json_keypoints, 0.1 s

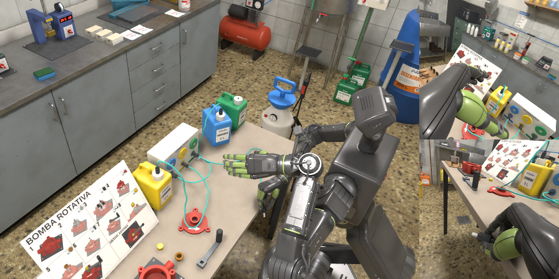R 277 171 4, -14 53 -83, 63 70 34, 4, tips 15 34 124, 15 62 126, 7 44 68, -10 41 60, -21 40 55. L 335 341 406, 79 -33 -52, -48 -86 -18, 96, tips 15 12 123, 21 -106 124, 4 -106 125, -13 -107 122, -28 -104 102. Base. Camera -10 1070 1180, 41 -63 -66, -82 -57 4
{"right": {"points": [293.4, 107.1, 103.7, 269.3, 162.9, -0.4, 284.2, 179.5, 7.8], "thumb": [15.0, 34.2, 124.4], "index": [15.3, 61.8, 126.0], "middle": [6.7, 44.2, 67.6], "ring": [-9.7, 40.8, 60.2], "little": [-21.4, 40.1, 54.5]}, "left": {"points": [240.1, 380.4, 467.5, 307.1, 290.6, 395.3, 362.5, 390.5, 415.8], "thumb": [15.0, 12.0, 123.1], "index": [21.1, -105.6, 124.2], "middle": [3.9, -106.2, 125.3], "ring": [-12.6, -106.9, 121.5], "little": [-28.1, -104.4, 102.2]}, "base": [0.0, 0.0, 0.000]}

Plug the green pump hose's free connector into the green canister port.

{"right": {"points": [293.4, 106.9, 103.8, 270.5, 164.1, 0.3, 283.0, 178.1, 7.2], "thumb": [17.0, 48.0, 120.4], "index": [17.3, 47.8, 121.9], "middle": [6.7, 44.2, 65.6], "ring": [-9.7, 41.8, 57.6], "little": [-21.3, 40.8, 52.7]}, "left": {"points": [240.0, 380.3, 467.5, 307.0, 290.6, 395.3, 362.4, 390.4, 415.9]}, "base": [0.0, 0.2, 0.000]}
